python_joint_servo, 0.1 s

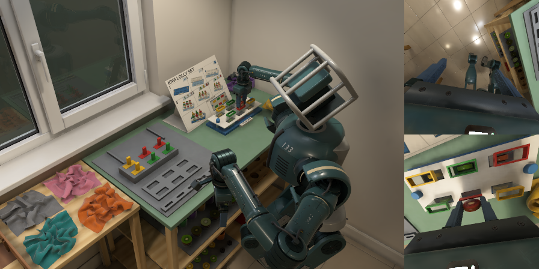R joints 98 125 -94 97 -94 93 19, 147 -651 113, 0 0 -100, -73 -68 0, 39. L joints 105 54 -81 120 108 -103 69, 362 206 249, 0 0 -100, 0 -100 0, 110. Torso joints 374. Base. Camera 485 976 1136, -6 -80 -60, -100 7 0
right.servo_j([1.709, 2.184, -1.636, 1.699, -1.642, 1.623, 0.333])
right.gripper.move(0.039)
left.servo_j([1.829, 0.949, -1.418, 2.100, 1.891, -1.802, 1.201])
left.gripper.move(0.110)
torso.move(0.374)
base.move(0.000, 0.000, 0.000)

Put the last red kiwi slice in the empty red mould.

right.servo_j([1.708, 2.183, -1.661, 1.695, -1.645, 1.598, 0.332])
left.servo_j([1.829, 0.947, -1.418, 2.098, 1.891, -1.802, 1.202])
